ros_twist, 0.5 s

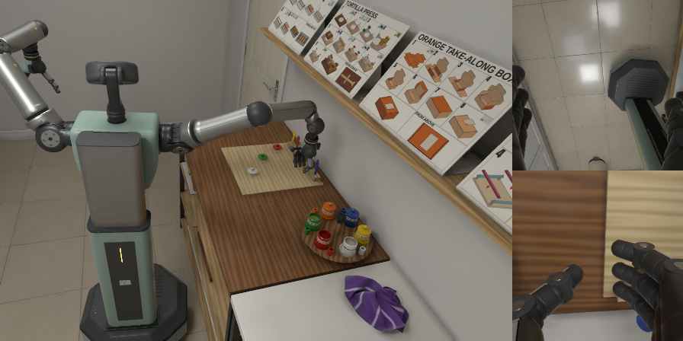R 101 -798 162, 9 2 -100, 96 26 9, 27, tips 0 -23 145, 23 22 147, 0 21 147, -23 22 147. L 490 413 319, 0 0 -100, 0 -100 0, 126, tips 0 76 145, 23 -74 147, 0 -74 147, -23 -74 147. Base. Camera -1219 -258 1104, 79 -19 -58, -15 -98 12

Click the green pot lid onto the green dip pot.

right_twist: {linear: {x: 0.215, y: 0.091, z: 0.001}, angular: {x: -0.01, y: 0.01, z: 0.00}}
right_gripper: {position: 0.026}
right_thumb: {thumb_x: 0.000, thumb_y: 0.000, thumb_z: 0.000}
right_index: {index_x: 0.000, index_y: 0.000, index_z: 0.000}
right_middle: {middle_x: 0.000, middle_y: 0.000, middle_z: 0.000}
right_ring: {ring_x: 0.000, ring_y: 0.000, ring_z: 0.000}
left_twist: {linear: {x: 0.000, y: 0.000, z: 0.000}, angular: {x: 0.00, y: 0.00, z: 0.00}}
left_gripper: {position: 0.126}
left_thumb: {thumb_x: 0.000, thumb_y: 0.000, thumb_z: 0.000}
left_index: {index_x: 0.000, index_y: 0.000, index_z: 0.000}
left_middle: {middle_x: 0.000, middle_y: 0.000, middle_z: 0.000}
left_ring: {ring_x: 0.000, ring_y: 0.000, ring_z: 0.000}
cmd_vel: {linear: {x: 0.000, y: 0.000}, angular: {z: 0.000}}
